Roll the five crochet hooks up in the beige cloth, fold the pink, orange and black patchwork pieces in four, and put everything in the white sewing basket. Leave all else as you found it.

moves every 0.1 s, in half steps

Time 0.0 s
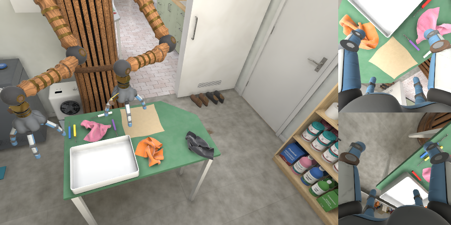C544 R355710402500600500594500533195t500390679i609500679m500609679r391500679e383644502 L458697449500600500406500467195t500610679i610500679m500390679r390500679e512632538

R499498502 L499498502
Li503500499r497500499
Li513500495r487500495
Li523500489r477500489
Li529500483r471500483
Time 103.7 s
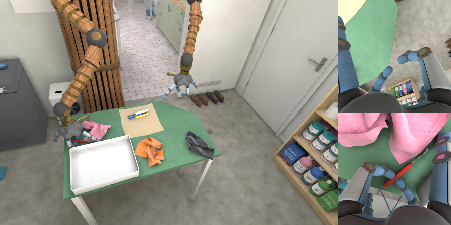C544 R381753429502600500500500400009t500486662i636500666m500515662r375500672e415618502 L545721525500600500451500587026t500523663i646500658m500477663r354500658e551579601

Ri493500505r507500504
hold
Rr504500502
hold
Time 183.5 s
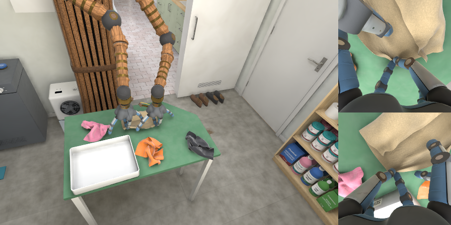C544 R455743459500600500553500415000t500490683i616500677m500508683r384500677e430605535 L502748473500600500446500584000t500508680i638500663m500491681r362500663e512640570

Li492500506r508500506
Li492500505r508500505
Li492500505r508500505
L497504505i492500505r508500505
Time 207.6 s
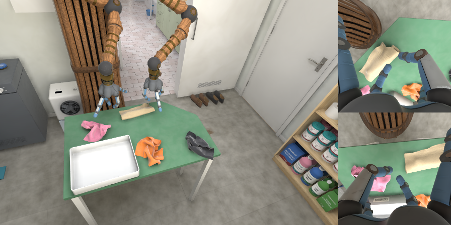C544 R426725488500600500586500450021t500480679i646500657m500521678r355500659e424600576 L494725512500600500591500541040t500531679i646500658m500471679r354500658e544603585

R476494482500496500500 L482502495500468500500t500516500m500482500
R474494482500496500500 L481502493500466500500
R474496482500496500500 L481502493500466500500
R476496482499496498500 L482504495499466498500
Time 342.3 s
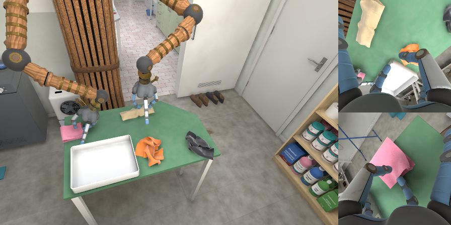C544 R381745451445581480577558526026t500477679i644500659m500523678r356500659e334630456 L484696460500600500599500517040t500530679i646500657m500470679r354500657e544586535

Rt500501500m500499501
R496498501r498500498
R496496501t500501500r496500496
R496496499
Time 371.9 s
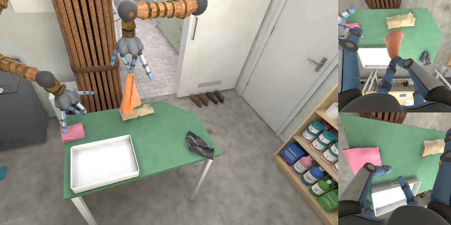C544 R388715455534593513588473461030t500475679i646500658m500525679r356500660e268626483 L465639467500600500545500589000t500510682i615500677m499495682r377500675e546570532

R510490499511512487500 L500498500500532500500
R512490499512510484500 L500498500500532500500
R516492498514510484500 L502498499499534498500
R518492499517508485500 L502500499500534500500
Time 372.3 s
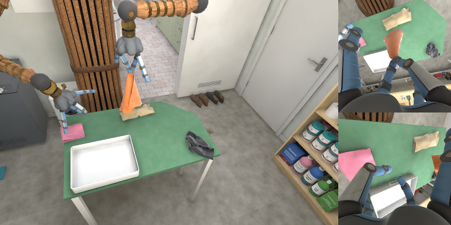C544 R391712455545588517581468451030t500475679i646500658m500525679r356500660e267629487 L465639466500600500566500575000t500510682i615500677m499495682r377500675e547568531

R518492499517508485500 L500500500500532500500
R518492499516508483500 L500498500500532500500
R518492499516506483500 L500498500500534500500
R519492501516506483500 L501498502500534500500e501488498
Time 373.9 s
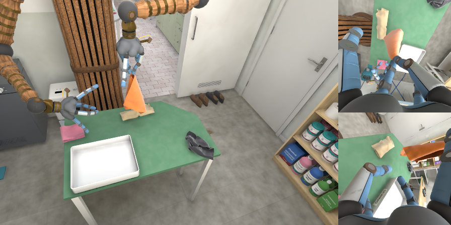C544 R411705454582541540553473419030t500475679i646500658m500525679r356500660e284645499 L466639464500600500598500479000t500510682i615500677m499495681r377500675e547561529

R528502505520498488500 L500498500500534500500e498488494
R528502503520498488500 L500498500500532500500
R528500505518498489500 L500498500500532500500
R526500505518500489500 L500498500500534500500
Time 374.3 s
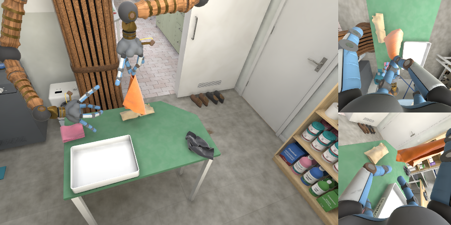C544 R417706455584527546552480417030t500475679i646500658m500525679r356500660e294649497 L466639463500600500589500455000t500510682i615500677m499495681r377500675e547559529

R526500505520500488500 L500498500498534501500
R526500505520500488500e546506477 L500498500498532501500
R528500505517498487500 L500498500500532500500
R528502503517498487500 L499498498500534500500
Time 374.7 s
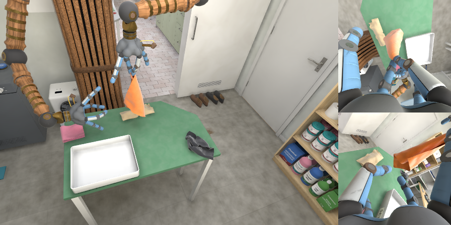C544 R423705456586512550552488415030t500475679i646500658m500525679r356500660e304650493 L467639463500600500575500434000t500510682i615500677m499495681r377500675e547558529

R528502505518500489500 L498500499500534500500
R526500505518500489500 L498498501500532500500e498488494
R524500506518498489500 L498498501500530500500
R522500504516500491500 L498498501500528500500
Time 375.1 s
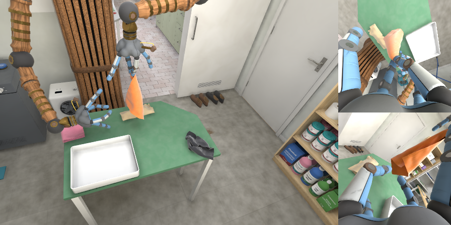C544 R429705456585500552552495415030t500475679i646500658m500525679r356500660e314651489 L467639462500600500559500419000t500510682i615500677m499495681r377500675e547556528

R513500503509500495500 L498498501500518500500
L499498502
hold
R497498503500502500500
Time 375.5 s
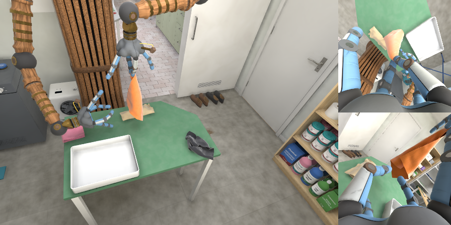C544 R432706457585494552552498415030t500475679i646500658m500525679r356500660e318651488 L467639462500600500550500413000t500510682i615500677m499495681r377500675e546556528

hold
hold
hold
hold
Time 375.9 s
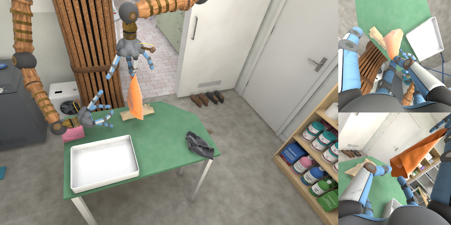C544 R432706457585494552552498414030t500475679i646500658m500525679r356500660e317651488 L467639462500600500550500413000t500510682i615500677m499495681r377500675e546556528

hold
R497496503
hold
hold
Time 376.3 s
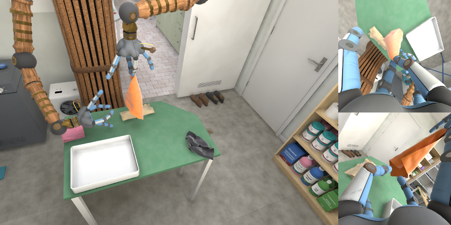C544 R431705457585494552552499414030t500475679i646500658m500525679r356500660e317651489 L467639462500600500550500413000t500510682i615500677m499495681r377500675e546556528

hold
hold
hold
hold
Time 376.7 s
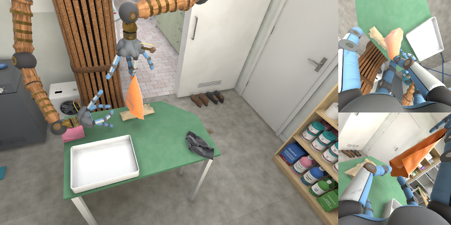C544 R431705457585494552552498414030t500475679i646500658m500525679r356500660e317651489 L467639462500600500550500413000t500510682i615500677m499495681r377500675e546556528

R501498504501500498500 L498498501499506498500
R505498505505498497500 L498498501499510498500
hold
R501500502
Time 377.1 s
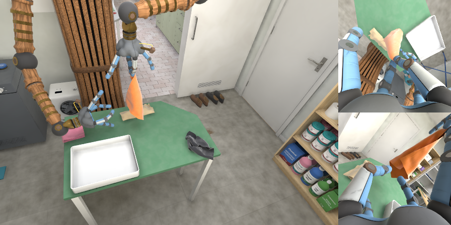C544 R432705457585491552552500415030t500475679i646500658m500525679r356500660e319651487 L467639462501600500546500411000t500510682i615500677m499495681r377500675e546556527

hold
hold
hold
L497498503
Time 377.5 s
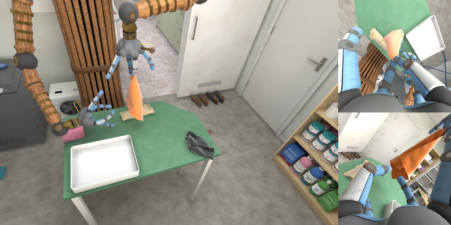C544 R433705457585491552552500415030t500475679i646500658m500525679r356500660e319651487 L467639462500600500546500411000t500510682i615500677m499495681r377500675e546556527

L497498503
L497498503
hold
hold
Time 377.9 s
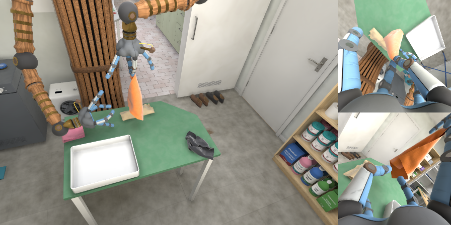C544 R433705457585491552552500415030t500475679i646500658m500525679r356500660e319651487 L467639462500600500546500411000t500510682i615500677m499495681r377500675e546556527

hold
hold
hold
hold
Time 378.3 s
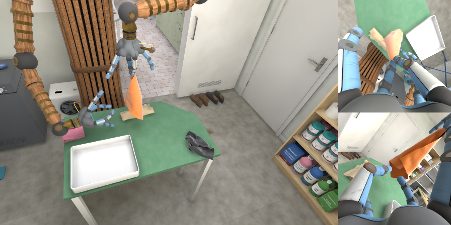C544 R433705457585491552552500415030t500475679i646500658m500525679r356500660e319651487 L467639462500600500546500411000t500510682i615500677m499495681r377500675e546556527

hold
hold
hold
hold
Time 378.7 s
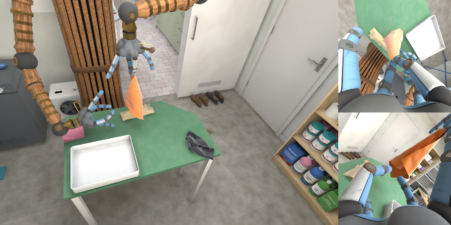C544 R433705457585491552552500415030t500475679i646500658m500525679r356500660e319651487 L467639462500600500546500411000t500510682i615500677m499495681r377500675e546556527

hold
hold
hold
hold
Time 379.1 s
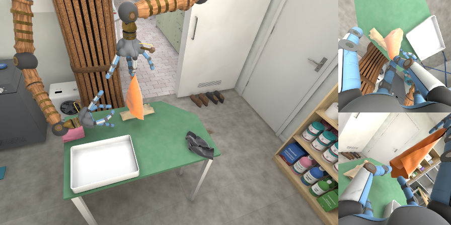C544 R433705457585491552552500415030t500475679i646500658m500525679r356500660e319651487 L467639462500600500546500411000t500510682i615500677m499495681r377500675e546556527

hold
hold
hold
hold
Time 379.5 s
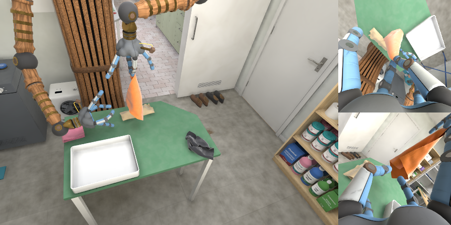C544 R433705457585491552552500415030t500475679i646500658m500525679r356500660e319651487 L467639462500600500546500411000t500510682i615500677m499495681r377500675e546556527

hold
hold
hold
hold
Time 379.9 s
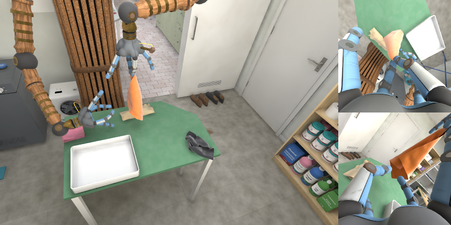C544 R433705457585491552552500415030t500475679i646500658m500525679r356500660e319651487 L467639462500600500546500411000t500510682i615500677m499495681r377500675e546556527

hold
L497498503500496500500
R498496501 L495498505500492500500
R500494500 L495498505500484500500
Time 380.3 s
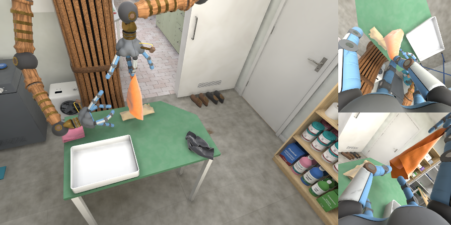C544 R433705457585491552552500415030t500475679i646500658m500525679r356500660e319651487 L466639462500600500550500414000t500510682i615500677m499495681r377500675e546556527

R500492500 L496498507498476501500
R499492498 L494498508498472501500
R499492498499500498500 L494498508500472500500
R499492498 L496498507500472500500
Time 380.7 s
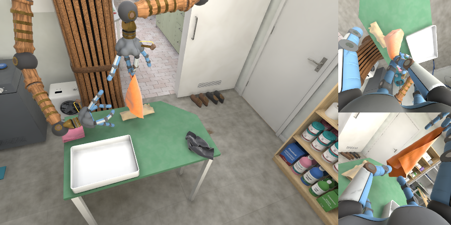C544 R433704456585491552552499415030t500475679i646500658m500525679r356500660e320651487 L466639463500600500565500424000t500510682i615500677m499495681r377500675e547558528

R499492498 L496500507500470500500e497502497
R499492498 L494500510500470500500
R500492500502500499500 L494498510500472500500
R499492498 L494498510500472500500
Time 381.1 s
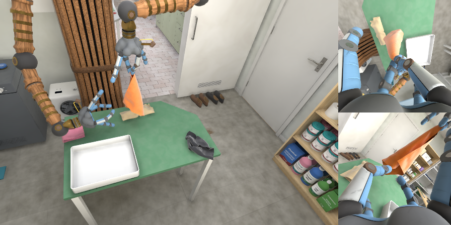C544 R434703455585490552553500415030t500475679i646500658m500525679r356500660e320650486 L465639465500600500582500443000t500510682i615500677m498495681r377500675e547558529

R499492498 L494498508500470500500
R499492498 L494498508500470500500
R500492500499502498500 L494498510502470499500
R499492498 L494498510502470499500
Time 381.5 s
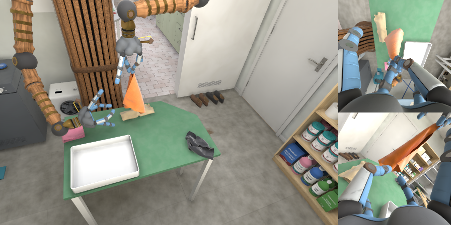C544 R434701454585490552552500415030t500475679i646500658m500525679r356500660e320650486 L464639466500600500593500463000t500510682i615500677m498496681r377500675e547560529

R499494498 L494498508500472500500e499500498
R499492498 L496500507500472500500
R502492499 L494500510500470500500
R501492498 L494498510500470500500
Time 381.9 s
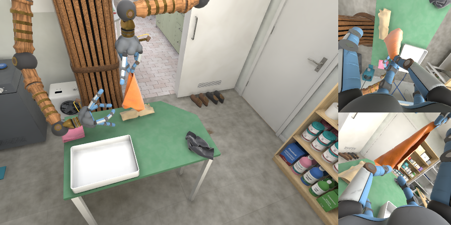C544 R435700454585490552552499414030t500475679i646500658m500525679r356500660e320650486 L464639468500600500598500482000t500510682i615500677m497496681r377500675e547561530

R499492498 L494498510500472500500
R499492498501500498500 L494498510500472500500m503527484
R499494498e508490483 L494498510500470500500
R500494500 L496500507500470500500
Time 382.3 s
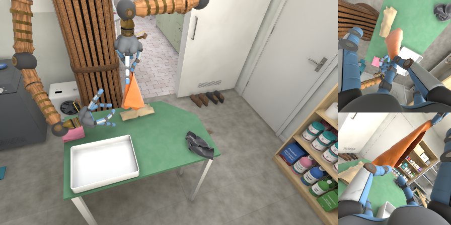C544 R435699452585488552552500414030t500475679i646500658m500525679r356500660e320650484 L463639470500600500600500508000t500510682i615500677m497496681r377500675e547563531

R500492500 L496500507500470500500
R500492500 L494498508500470500500
R499492498 L494498510499472498500
R499492498 L494498510499472498500
